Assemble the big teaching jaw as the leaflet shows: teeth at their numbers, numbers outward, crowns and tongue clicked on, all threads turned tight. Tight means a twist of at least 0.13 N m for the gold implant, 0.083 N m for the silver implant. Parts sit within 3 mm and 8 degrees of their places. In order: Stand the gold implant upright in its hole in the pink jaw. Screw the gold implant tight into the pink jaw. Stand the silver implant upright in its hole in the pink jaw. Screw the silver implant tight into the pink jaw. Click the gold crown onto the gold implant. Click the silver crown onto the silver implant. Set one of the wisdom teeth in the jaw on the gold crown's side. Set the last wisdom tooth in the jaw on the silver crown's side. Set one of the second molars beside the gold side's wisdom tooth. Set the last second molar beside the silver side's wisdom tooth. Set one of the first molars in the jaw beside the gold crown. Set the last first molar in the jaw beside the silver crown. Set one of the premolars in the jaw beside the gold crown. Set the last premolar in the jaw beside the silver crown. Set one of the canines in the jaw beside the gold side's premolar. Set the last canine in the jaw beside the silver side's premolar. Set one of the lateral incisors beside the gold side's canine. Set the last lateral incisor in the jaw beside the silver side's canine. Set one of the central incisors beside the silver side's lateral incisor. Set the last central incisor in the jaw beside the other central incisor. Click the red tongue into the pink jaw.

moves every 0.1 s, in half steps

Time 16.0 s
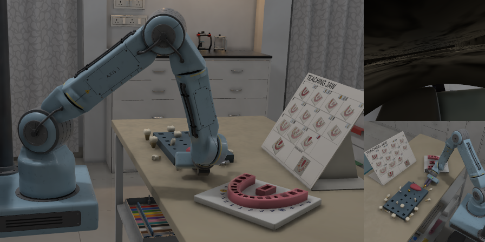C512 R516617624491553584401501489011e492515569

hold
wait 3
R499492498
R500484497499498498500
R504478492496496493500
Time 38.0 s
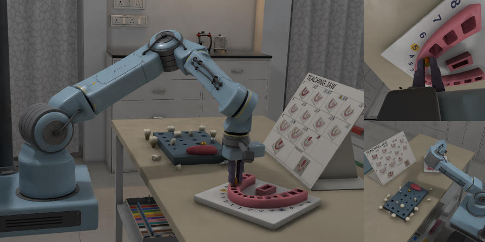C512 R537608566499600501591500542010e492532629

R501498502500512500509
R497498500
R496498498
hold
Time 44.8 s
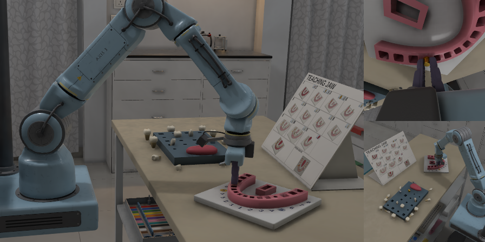C512 R538608568500600500473500404010e480502582

R506502498500610500500
R505502496500606500500
R505502496498606501500
R503502495498608501500
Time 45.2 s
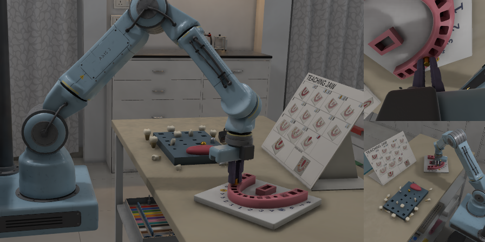C512 R539608568499600500412499453010e482504591

R502502496500608500500
R500502494500608500500
R499502496500608500500
R499504496500608500500e517526551
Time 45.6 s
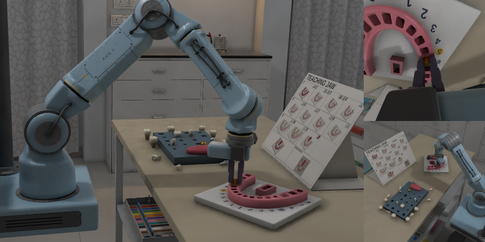C512 R539608567499600500405499532010e484508600

R497506497500610500500
R497508497498608501500
R496510498501608502500
R494512500500606500500
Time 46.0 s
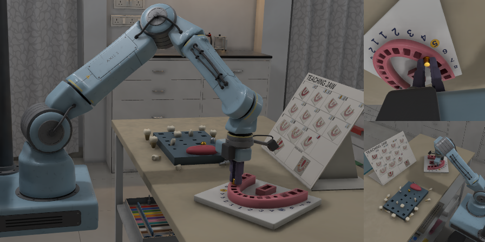C512 R539609566499600501459499591010e487514611

R496512501500592500500
R497514503501568502500
R497514503501540502500
hold
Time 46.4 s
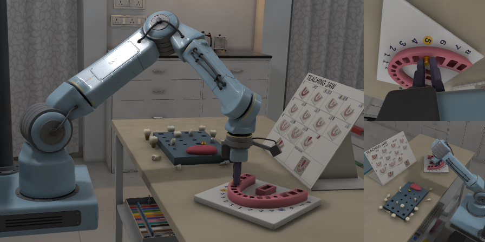C512 R539609566500600500500500600010e489519617

hold
R496514501501500502510
R496514501501500502507
hold
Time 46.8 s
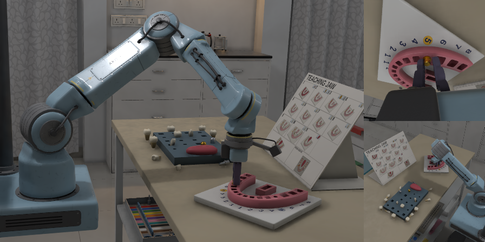C512 R539609566500600501501499600017e489519617

hold
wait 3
R496506501
R497498503
R496486508500490503500
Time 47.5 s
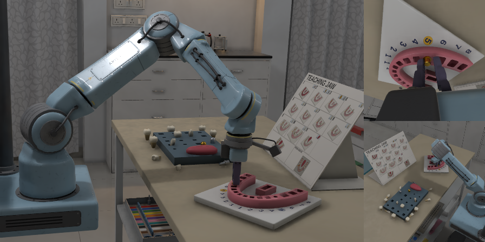C512 R538608565499600501500499600017e489519617

R497476515500480500500
R498474528500468500500
R497476539501456502500
R496486545501444502500
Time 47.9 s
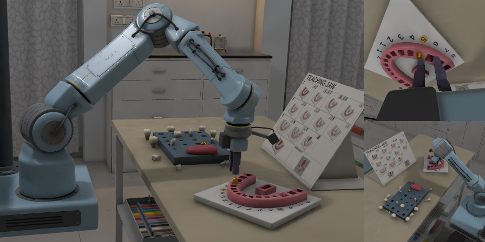C512 R538603572499600500474500596017e484514617

R497498542501438502500
R496500545500436500500
R498500547500434500500
R498500547500434500500
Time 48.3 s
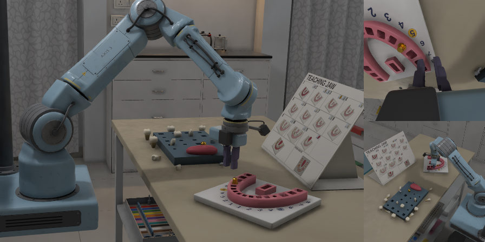C512 R537603581499600500431499572017e479509617

R498500544501436502500
R496500545501436502500
R498500544500438500500
R498500547500436500500
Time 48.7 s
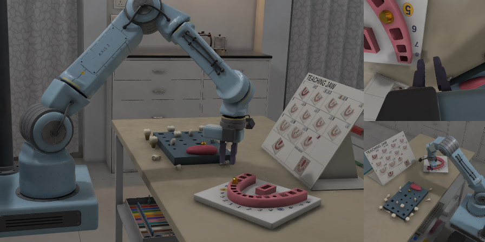C512 R536603591499600499405499531017e475505616

R498500547500436500500
R498500547500436500500
R498500547500436500500
R496500545500436500500
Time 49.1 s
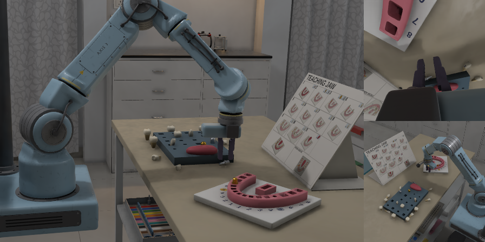C512 R536603601499600499402499482017e473503615

R498500544500436500500
R499498545500436500500
R498500547501436502500
R498500547501436502500
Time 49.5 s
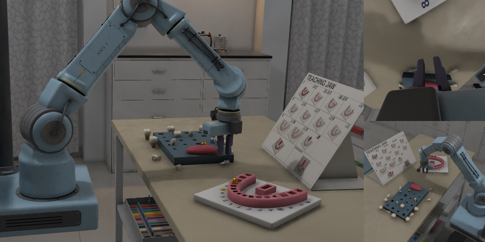C512 R535603612499600499422499438017e471502614

R496500545500436500500
R496500545500438500500
R498500547500436500500
R499500545502436499500
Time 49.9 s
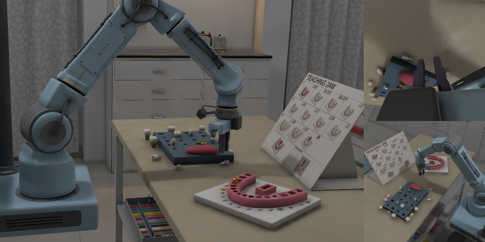C512 R534603621499600499460499408017e471501613

R498500547502436499500
R499500545500436500500
R498500544500438500500
R498504541500442500500
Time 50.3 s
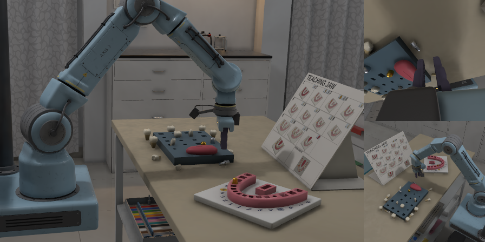C512 R534603631500600500508500400017e472502613

R499510535500450500500
R499516527500462500500
R499518517500476500500
R499518508500488500500
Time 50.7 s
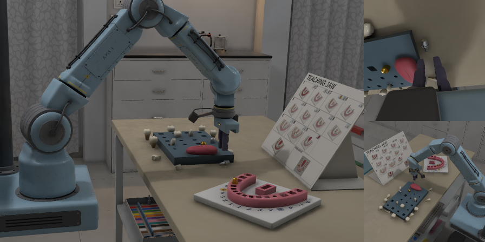C512 R533607636500600499533499406017e474504614

R501514504
R500508500
hold
hold
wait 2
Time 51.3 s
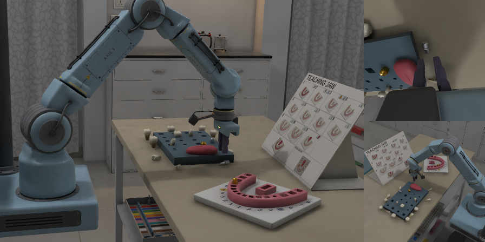C512 R534608637500600499533500406017e475505615

R498506501
R497516500
R497528500500498500500
R499534498
